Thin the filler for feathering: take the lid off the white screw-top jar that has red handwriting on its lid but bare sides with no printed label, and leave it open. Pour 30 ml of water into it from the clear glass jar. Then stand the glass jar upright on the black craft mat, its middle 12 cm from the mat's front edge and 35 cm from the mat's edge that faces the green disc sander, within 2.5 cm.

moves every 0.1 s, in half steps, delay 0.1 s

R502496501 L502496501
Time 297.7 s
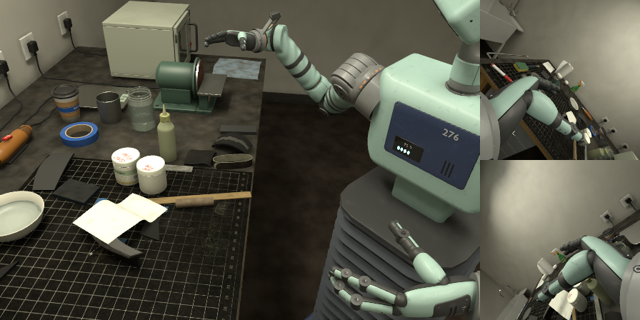C536 R494588500470494405405495530081t513490603i518589604m503590605e581645534 L542588328442499582579475556081t513510603i518411604m503411605e647625308

R500496502
R494498501498502500500
R484498502496506501500
R470496505497508503500 L502498500
R458496506495512503500
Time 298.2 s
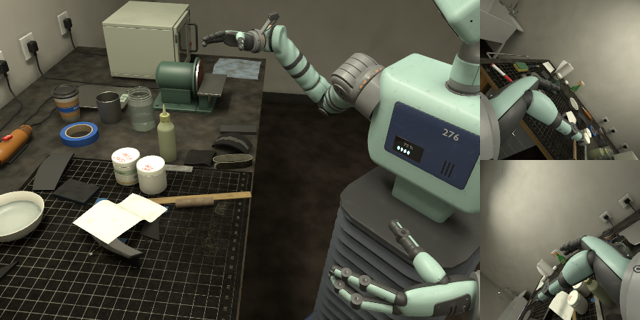C536 R492588500469493405405496532081t513490603i518589604m503590605e580645534 L542588328442499582579475556081t513510603i518411604m503411605e647625308

R448494504493514504500e469500501
R439492504494516508500e463498501
R434490501494520510500e456500496
R429486496495520514500e449500494
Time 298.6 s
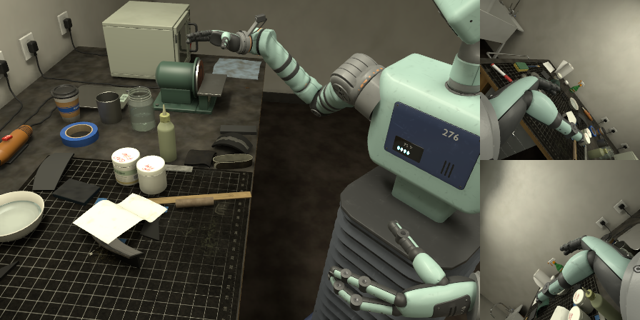C536 R480587501460488409409494541081t513490603i518589604m503590605e572645533 L542588328442499582579475556081t513510603i518411604m503411605e647625308

R429480486496520519500e443496493
R431476477499520523500e438494492
R436468466505516528500e434490489
R443462450508512535500e431488486
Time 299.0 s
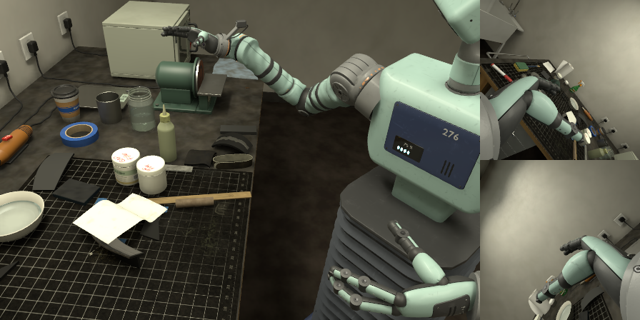C536 R463584498450479416418483554081t513490603i518589604m503590605e560644532 L542588328442499582579475556081t513510603i518411604m503411605e647625308

R455458433514506540500e430484482
R469460413519500545500e429482480
R483462395526492547500
R498472379536484549500
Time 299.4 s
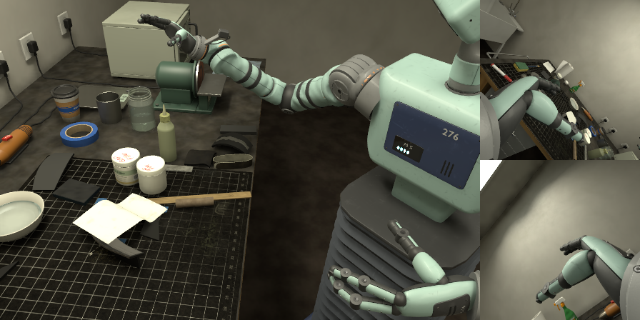C536 R452575484453472416429454554081t513490603i518589604m503590605e544640529 L542588328442499582579475556081t513510603i518411604m503411605e647625308

R510488370543480550500e438464482
R522510365550474546500e441466477
R527534364559468540500e446456482
R530558376568466533500e451450485
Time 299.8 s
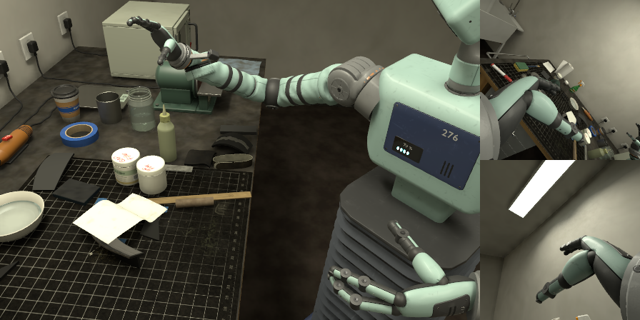C536 R454574454476488404447419524081t513490603i518589604m503590605e530633524 L542588328442499582579475556081t513510603i518411604m503411605e647625308

R526582395574468528500e456448486
R517600418577472521500e460448487
R508608447579478512500e466448487
R498612476582484507500e471448488
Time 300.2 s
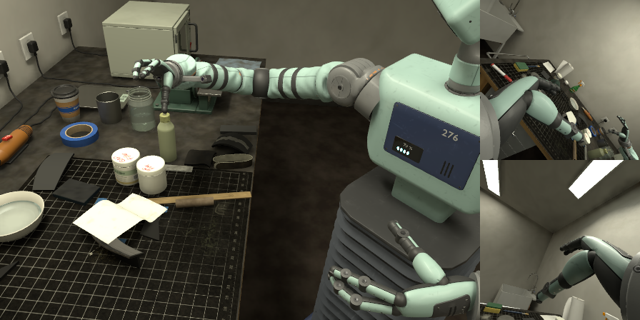C536 R459594430497537407467412466081t513490603i518589604m503590605e521623520 L542588328442499582579475556081t513510603i518411604m503411605e647625308

R488608503579492504500e475448491
R479598525576500500500e480452492
R475582543572504499500e484456492
R474566554564508499500e486462491
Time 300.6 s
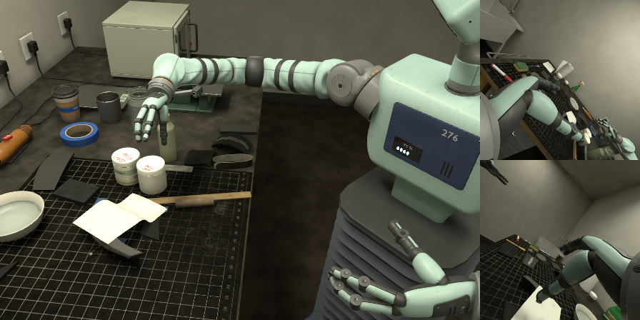C536 R457620430502583444473446420081t513490603i518589604m503590605e515613518 L542588328442499582579475556081t513510603i518411604m503411605e647625308

R475552559555512499500e491464496
R477538559547514499500e493468497
R479524552539514499500e492478494
R485516543531512499500e497486497
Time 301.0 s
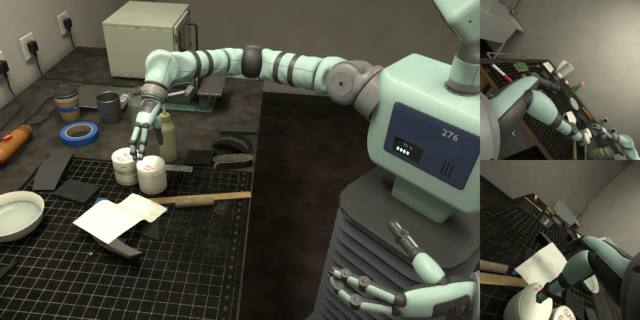C536 R450634444500599483465484408081t513490603i518589604m503590605e513606517 L542588328442499582579475556081t513510603i518411604m503411605e647625308

R491508531521508501500e495488495
R498504517513504501500
R501498506504502501500
hold
